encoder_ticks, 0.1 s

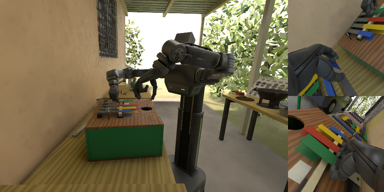R joints 85 46 -82 87 104 -59 -19, 574 -140 1045, -9 9 -99, 54 84 2, 15, tips 14 19 90, 14 58 91, 5 36 57, -8 34 51, -18 34 46. L joints 111 37 -103 57 124 -67 -33, 656 226 1174, 0 0 -100, -65 76 0, 41, tips 13 -12 104, 20 -66 105, 6 -65 105, -8 -34 55, -18 -32 50. Torso joints 756. Base. Camera 1019 630 1318, -64 -73 -25, -76 65 2
3011,2570,1119,3039,3233,1374,1836,15,14,19,90,14,58,91,5,36,57,-8,34,51,-18,34,46,3306,2471,876,2691,3453,1287,1669,41,13,-12,104,20,-66,105,6,-65,105,-8,-34,55,-18,-32,50,756,0,0,2048

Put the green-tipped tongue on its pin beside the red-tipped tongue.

3011,2576,1112,3058,3206,1390,1846,12,14,21,89,15,54,90,5,36,57,-8,34,51,-17,34,46,3306,2471,876,2691,3453,1287,1669,41,13,-12,105,20,-66,105,5,-66,106,-8,-34,55,-18,-32,50,756,0,0,2048
